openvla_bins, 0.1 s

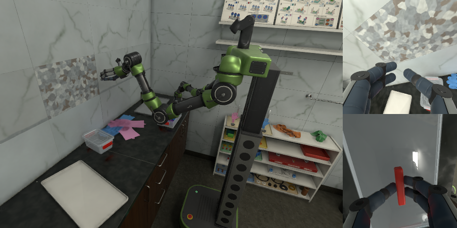R 75 -105 2013, 3 90 44, 95 12 -29, 7, tips 0 -12 144, 12 12 147, -12 12 147. L -403 -216 1088, -94 30 17, 22 17 96, 12, tips 0 15 145, 12 -14 147, -12 -14 146. Base. Camera 866, 6 -88 -46

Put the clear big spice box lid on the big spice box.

128 117 121 128 128 128 0 128 128 128 128 128 128 128 128 128 128 128 128 128 128 128 24 128 128 128 128 128 128 128 128 128 128 128 128
